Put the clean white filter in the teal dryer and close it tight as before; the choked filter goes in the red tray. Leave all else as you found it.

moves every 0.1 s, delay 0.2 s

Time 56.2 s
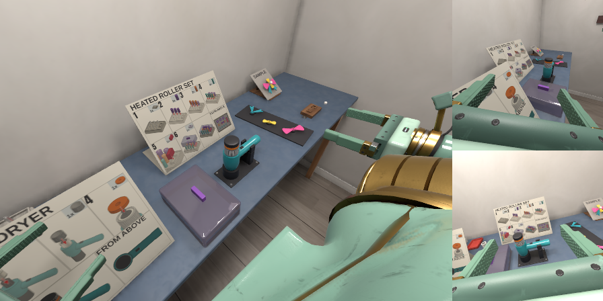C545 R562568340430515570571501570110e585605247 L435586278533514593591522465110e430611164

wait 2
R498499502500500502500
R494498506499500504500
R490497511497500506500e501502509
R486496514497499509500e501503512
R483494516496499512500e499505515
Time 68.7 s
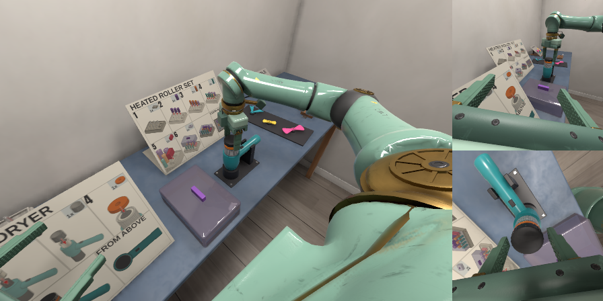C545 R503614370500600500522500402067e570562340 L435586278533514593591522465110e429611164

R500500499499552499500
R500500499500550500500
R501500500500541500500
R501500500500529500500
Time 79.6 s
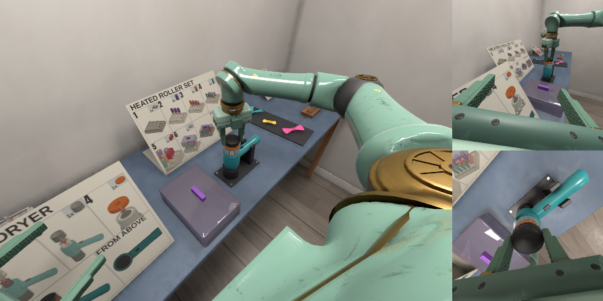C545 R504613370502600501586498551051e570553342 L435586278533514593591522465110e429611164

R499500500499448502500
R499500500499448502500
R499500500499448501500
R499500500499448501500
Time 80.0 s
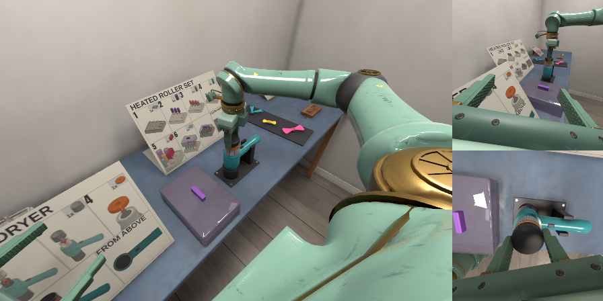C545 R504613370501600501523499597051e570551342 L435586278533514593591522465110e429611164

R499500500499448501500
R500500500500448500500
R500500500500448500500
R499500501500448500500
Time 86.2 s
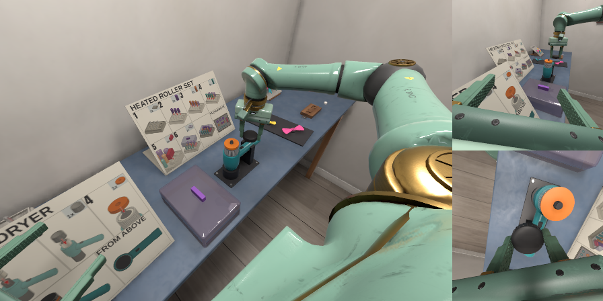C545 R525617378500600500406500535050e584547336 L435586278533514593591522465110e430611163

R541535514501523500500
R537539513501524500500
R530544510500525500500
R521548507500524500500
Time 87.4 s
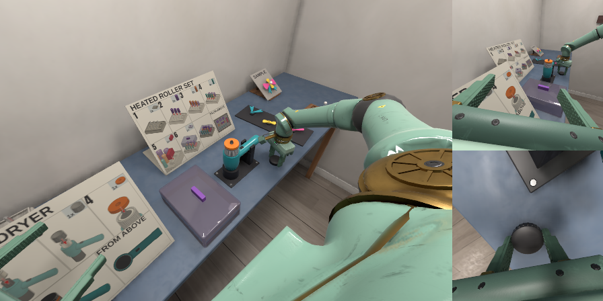C545 R552658388500600500454500589050e580561336 L435586278533514593591522465110e430611164

hold
hold
hold
R499494499
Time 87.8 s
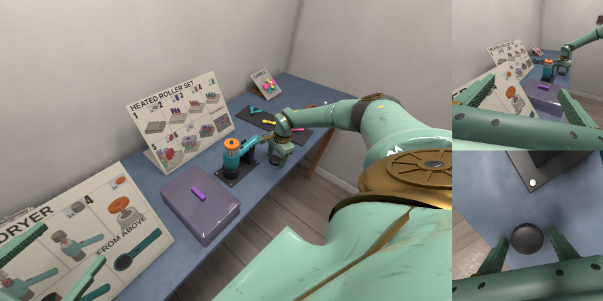C545 R552659388500600500454500589070e580561336 L435586278533514593591522465110e430611164

R499485499501502501500
R496470500503510504500
R490459498505517507503
R479455493506522509500
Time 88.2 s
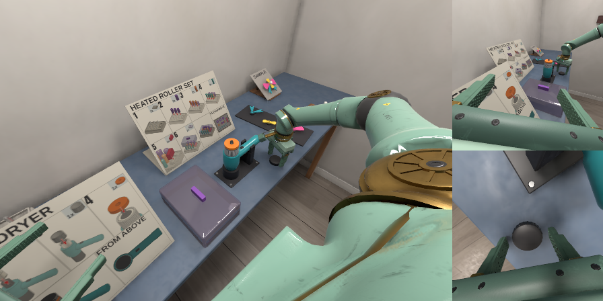C545 R551652387498600502460497592070e584557334 L435586278533514593591522465110e430611163

R467455489506526511500
R459458486505526512500
R455460484504525513500
R454462483503524513500
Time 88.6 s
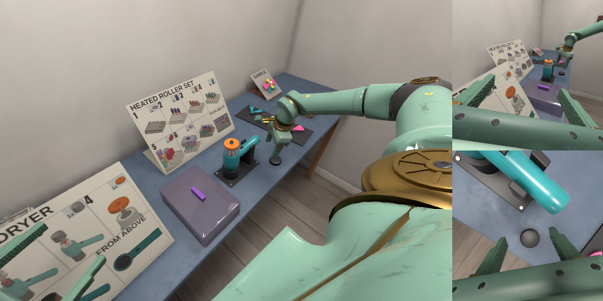C545 R538633383485598515497485599073e594549329 L435586278533514593591522465110e430611164

R454463483502524514503
R454463483501524515500
R455465483500523516500
R459477485500523517500
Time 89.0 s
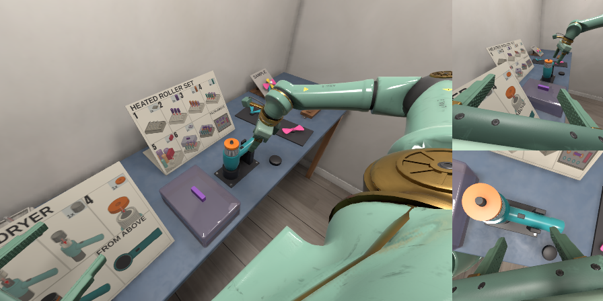C545 R518616375473593526537485592076e595546329 L435586278533514593591522465110e430611164

R466491489500523517500
R480503494499517514500
R493510497499510508503
R499508499500504504500
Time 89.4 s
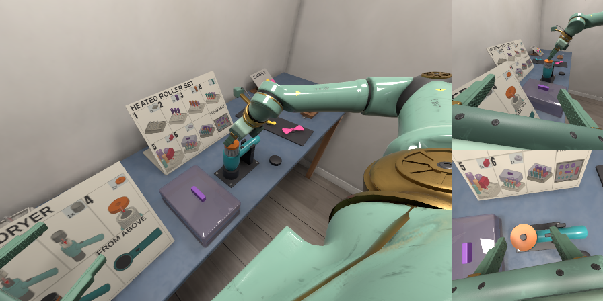C545 R504611370462585536566498575076e593548330 L435586278533514593591522465110e430611164

hold
R500500500500500500500
hold
hold
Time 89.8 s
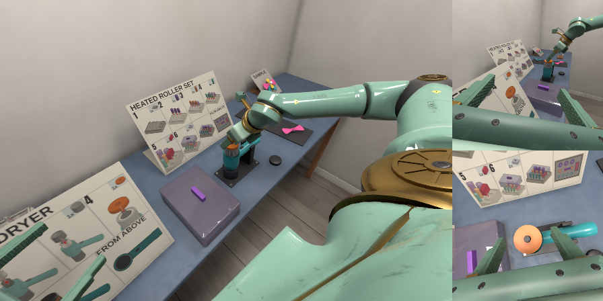C545 R503613370460584538569500572079e593549330 L435586278533514593591522465110e430611164

hold
R499504501500500500496e498499502
R498510502500500500490e495500504
R496517502
R496522502500500500497
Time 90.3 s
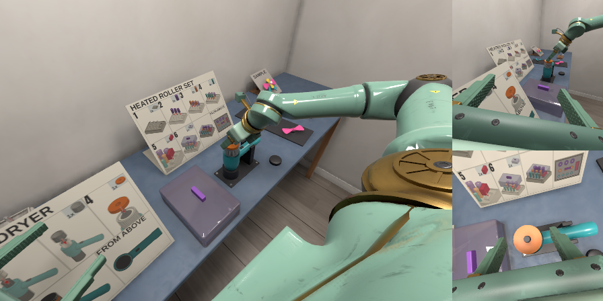C545 R503614370460584538569500572069e592549331 L435586278533514593591522465110e429611164

R498519502
R499513500
R501506500
R501502499
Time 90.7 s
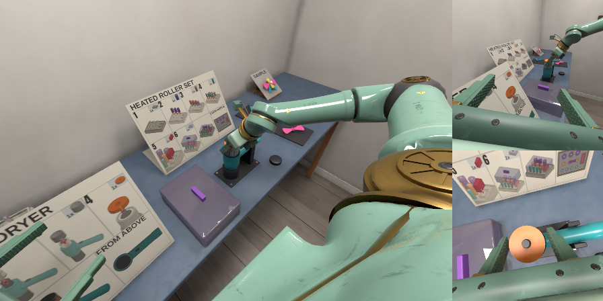C545 R501622371460584538569500572066e589551333 L435586278533514593591522465110e429611164

hold
hold
R500500500500500500460
R500500500500500500460
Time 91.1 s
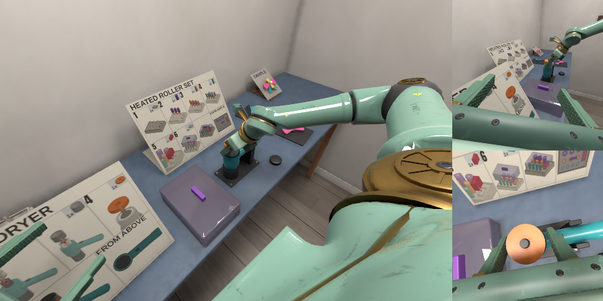C545 R502623371460584538569500572066e589552333 L435586278533514593591522465110e429611164

R500499500500500500460
R500499500500500500490
R500498500500500500490
R500494500500500500490
R500487499
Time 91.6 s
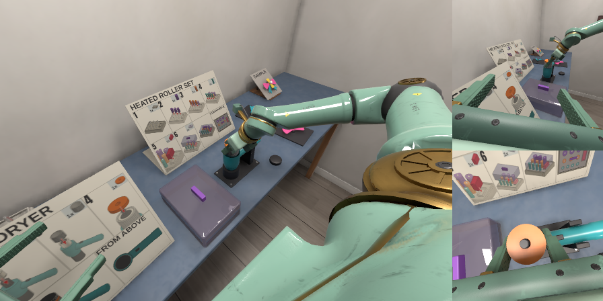C545 R502623371460584538569500572051e589552333 L435586278533514593591522465110e430611164

R500477499
R501470500
R502463499500499500500
R507463498500498500500
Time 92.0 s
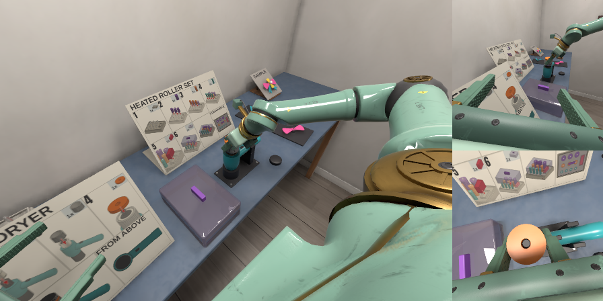C545 R502616371460584538569500572051e591549332 L435586278533514593591522465110e429611164

R521483497500497500500
R535506496500496500500
R539523495500496500500
R536533495500497500500
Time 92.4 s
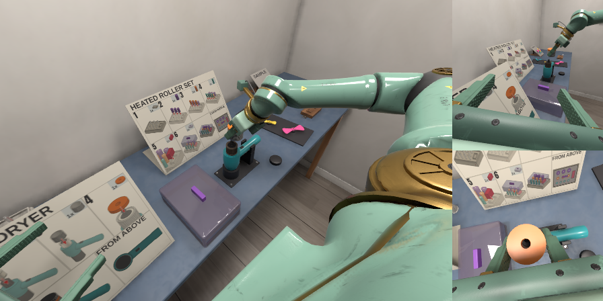C545 R508605370459584537566500575051e599544325 L435586278533514593591522465110e430611164

R531539496500498500500
R527541497500497500500
R522544497500497500500
R518546498500498499500
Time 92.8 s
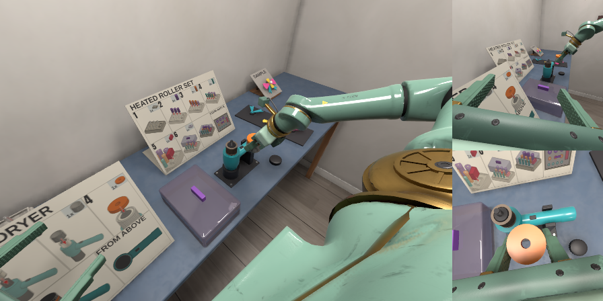C545 R523621368457584534563500578051e604542320 L435586278533514593591522465110e429611164

R513548498500497499500
R509547499500497500500
R505542499
R502535499500499500500
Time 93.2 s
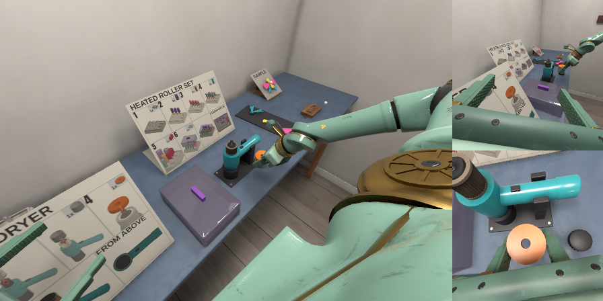C545 R530642367456584532559500581051e600548324 L435586278533514593591522465110e429611164

R501523500
R500512500
R500506499
R500502500501500500519
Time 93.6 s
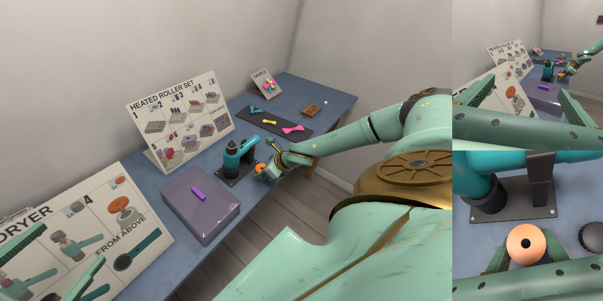C545 R531655367455584531558501582051e596554326 L435586278533514593591522465110e429611164

hold
hold
hold
hold
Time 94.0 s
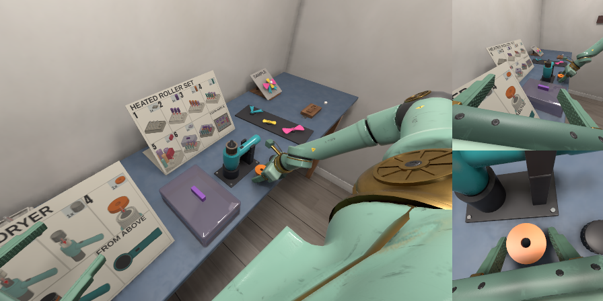C545 R531656367455584532558500582070e596555326 L435586278533514593591522465110e429611164

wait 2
R500494500
R500486500
R497475499500501500500
R492465500501502501500
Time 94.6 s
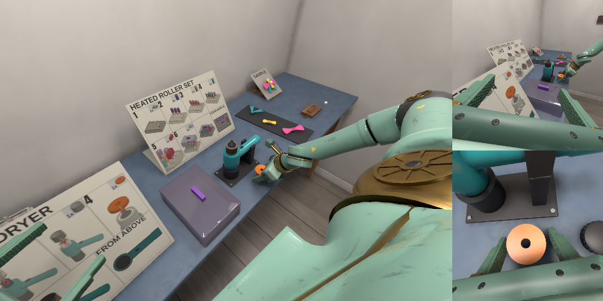C545 R531654367455584532558500582070e597553326 L435586278533514593591522465110e429611164

R484460501501503502500
R477459500501503502500
R472458501501503502500
R471459501501504502500
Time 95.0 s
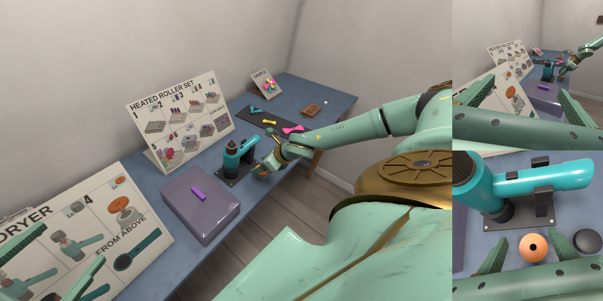C545 R526639368455582535561500579070e601547323 L435586278533514593591522465110e429611164

R471459501501504501500
R471460501501503501500
R473463501501503502500
R476469501501503502500
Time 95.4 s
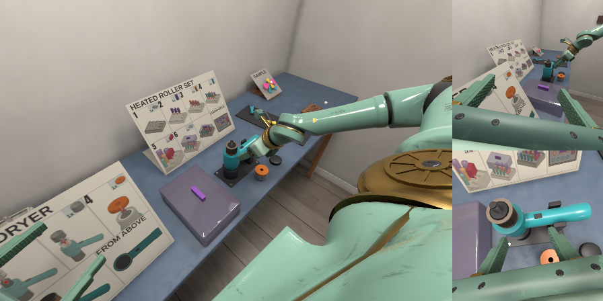C545 R514620368456581539565500576070e599546325 L435586278533514593591522465110e429611164

R484485500501502501500e491500509
R491500500501501501500
R496503501501501501500
hold
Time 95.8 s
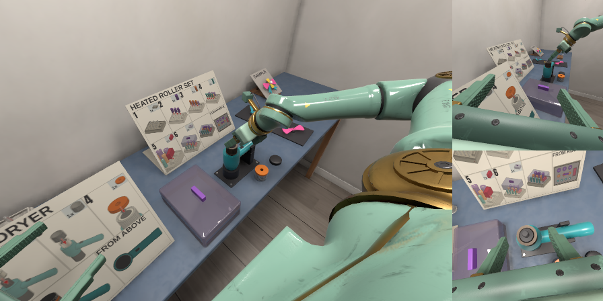C545 R505611368455579542568500573070e596546328 L435586278533514593591522465110e430611164

hold
hold
R499505501500500500497
R498512502
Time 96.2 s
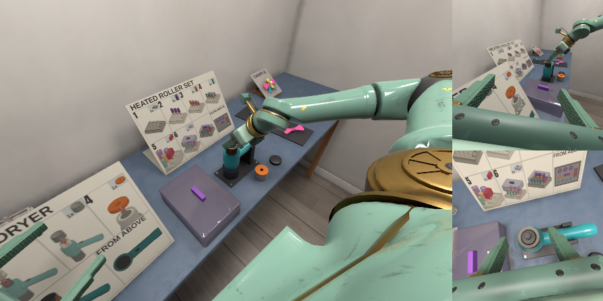C545 R504612369455579542569500573070e596546328 L435586278533514593591522465110e430611164

R496519503500500500492
R496523504500500500489
R498520502
R499513500
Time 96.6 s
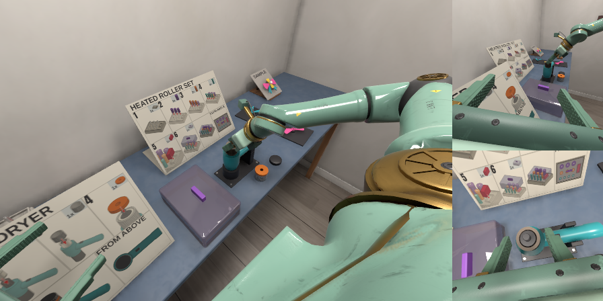C545 R502620370455579542568500573056e593549330 L435586278533514593591522465110e430611164

R500507500
hold
hold
R500500499500500500460
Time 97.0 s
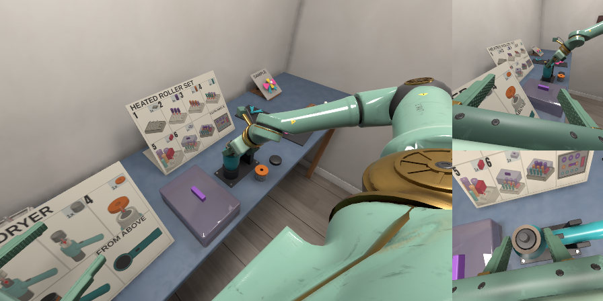C545 R502623370455579542568500573056e591551331 L435586278533514593591522465110e430611164

R500500499500500500460
R500499500500500500460
hold
hold
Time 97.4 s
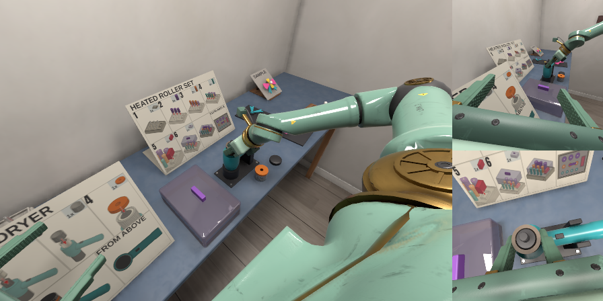C545 R502623370455579542568500573041e591551331 L435586278533514593591522465110e430611164

R500494500
R500487499
R500479499
R501471500
R502466500500498500500
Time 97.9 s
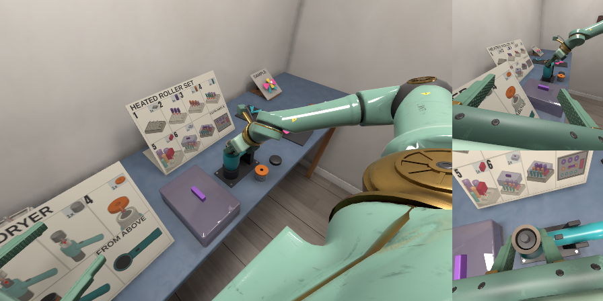C545 R502620370455579542569500573041e593549330 L435586278533514593591522465110e430611164

R504463501500495500500
R512466504500494500500
R519472506500494500500
R518481506500495500500
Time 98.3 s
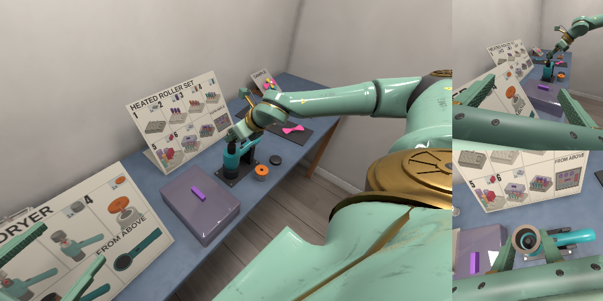C545 R504604371453579540565500576041e598544326 L435586278533514593591522465110e430611164

R512490505500497500500
R505496503
hold
R500499500
